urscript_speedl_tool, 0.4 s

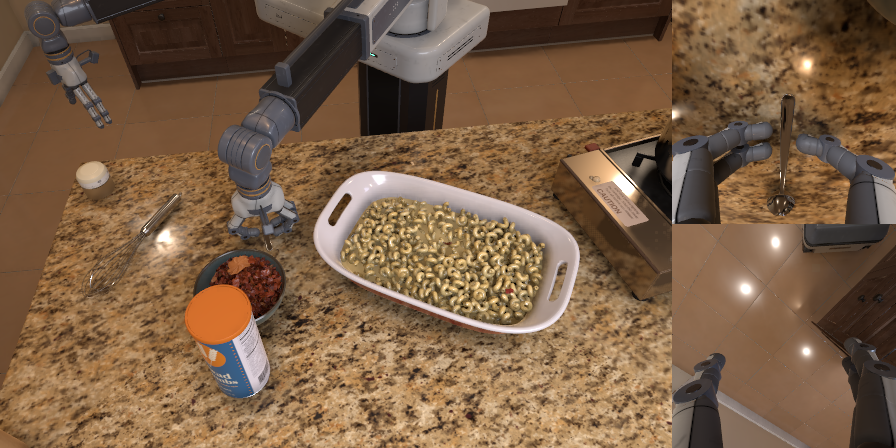R -684 817 1126, 0 100 0, 75 0 -66, 126, tips 0 -75 146, 12 74 147, -12 74 147. L -184 799 678, -3 99 14, -96 1 -28, 22, tips 0 20 129, 12 -19 130, -12 -19 130. Camera 1712, -5 76 65, 100 6 0

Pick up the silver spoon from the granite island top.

speedl(in_tool([0.000, 0.000, 0.000, 0.00, 0.00, 0.00]), a=5) # right
rq_move(0) # right
set_thumb([0.000, 0.000, 0.000]) # right
set_index([0.000, 0.000, 0.000]) # right
set_middle([0.000, 0.000, 0.000]) # right
speedl(in_tool([0.002, 0.002, 0.008, 0.00, 0.00, 0.00]), a=5) # left
rq_move(209) # left
set_thumb([0.000, 0.000, 0.000]) # left
set_index([0.000, 0.000, 0.000]) # left
set_middle([0.000, 0.000, 0.000]) # left
